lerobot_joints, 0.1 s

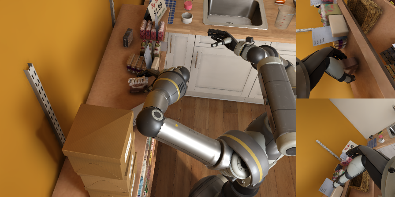R joints 60 47 -33 139 25 -75 141, 496 -111 177, 61 79 -1, 79 -61 -1, 81, tips 13 -10 103, 18 89 104, 3 90 105, -11 90 102, -24 88 86. L joints -53 139 60 117 53 -84 40, 555 220 33, 26 73 -63, -94 33 0, 57, tips 13 -7 105, 18 -76 106, 3 -77 105, -10 -79 102, -23 -76 91. Torso joints 393. Camera -133 701 971, 51 -37 -78, -60 -80 0
{"right_j1.pos": 59.7, "right_j2.pos": 47.3, "right_j3.pos": -32.7, "right_j4.pos": 139.5, "right_j5.pos": 25.2, "right_j6.pos": -75.4, "right_j7.pos": 141.5, "right_grip.pos": 100, "right_thumb_x.pos": 12.5, "right_thumb_y.pos": -10.3, "right_thumb_z.pos": 103.3, "right_index_x.pos": 17.8, "right_index_y.pos": 89.0, "right_index_z.pos": 104.3, "right_middle_x.pos": 3.3, "right_middle_y.pos": 89.6, "right_middle_z.pos": 105.3, "right_ring_x.pos": -10.6, "right_ring_y.pos": 89.9, "right_ring_z.pos": 102.2, "right_little_x.pos": -23.7, "right_little_y.pos": 87.8, "right_little_z.pos": 85.8, "left_j1.pos": -53.0, "left_j2.pos": 139.3, "left_j3.pos": 59.5, "left_j4.pos": 117.1, "left_j5.pos": 52.9, "left_j6.pos": -84.2, "left_j7.pos": 40.4, "left_grip.pos": 71, "left_thumb_x.pos": 12.7, "left_thumb_y.pos": -6.7, "left_thumb_z.pos": 104.8, "left_index_x.pos": 17.6, "left_index_y.pos": -75.7, "left_index_z.pos": 106.0, "left_middle_x.pos": 3.5, "left_middle_y.pos": -77.3, "left_middle_z.pos": 105.2, "left_ring_x.pos": -10.4, "left_ring_y.pos": -78.5, "left_ring_z.pos": 102.1, "left_little_x.pos": -22.7, "left_little_y.pos": -76.4, "left_little_z.pos": 91.1, "t1.pos": 392.7}

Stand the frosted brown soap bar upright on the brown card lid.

{"right_j1.pos": 59.7, "right_j2.pos": 47.3, "right_j3.pos": -32.7, "right_j4.pos": 139.5, "right_j5.pos": 25.2, "right_j6.pos": -75.4, "right_j7.pos": 141.5, "right_grip.pos": 100, "right_thumb_x.pos": 12.5, "right_thumb_y.pos": -10.3, "right_thumb_z.pos": 103.3, "right_index_x.pos": 17.8, "right_index_y.pos": 89.0, "right_index_z.pos": 104.3, "right_middle_x.pos": 3.3, "right_middle_y.pos": 89.6, "right_middle_z.pos": 105.3, "right_ring_x.pos": -10.6, "right_ring_y.pos": 89.9, "right_ring_z.pos": 102.2, "right_little_x.pos": -23.7, "right_little_y.pos": 87.8, "right_little_z.pos": 85.8, "left_j1.pos": -53.7, "left_j2.pos": 139.4, "left_j3.pos": 58.8, "left_j4.pos": 117.4, "left_j5.pos": 51.8, "left_j6.pos": -83.9, "left_j7.pos": 41.4, "left_grip.pos": 79, "left_thumb_x.pos": 12.7, "left_thumb_y.pos": -1.3, "left_thumb_z.pos": 104.8, "left_index_x.pos": 17.6, "left_index_y.pos": -77.7, "left_index_z.pos": 105.4, "left_middle_x.pos": 3.4, "left_middle_y.pos": -78.1, "left_middle_z.pos": 105.2, "left_ring_x.pos": -10.4, "left_ring_y.pos": -78.3, "left_ring_z.pos": 102.1, "left_little_x.pos": -23.5, "left_little_y.pos": -79.5, "left_little_z.pos": 90.2, "t1.pos": 392.7}
